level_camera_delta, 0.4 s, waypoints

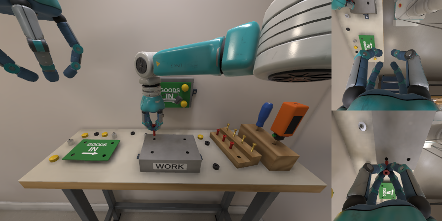R -45 229 348, 0 100 1, -71 1 -71, 5, tips 0 -10 122, 9 0 122, 0 8 122, -9 0 123. L -189 19 190, 1 100 0, 70 0 -71, 30, tips 0 22 123, 22 0 123, 0 -22 123, -22 0 123. Base. Head 0 25. Camera 348, 0 42 91, 100 0 0

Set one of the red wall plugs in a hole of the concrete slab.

R500506500500499500495t500506497i488498493m500489494r513498493 L500500500500500500499t500500500i500500500m500500500r500500500 B500500500 E500500
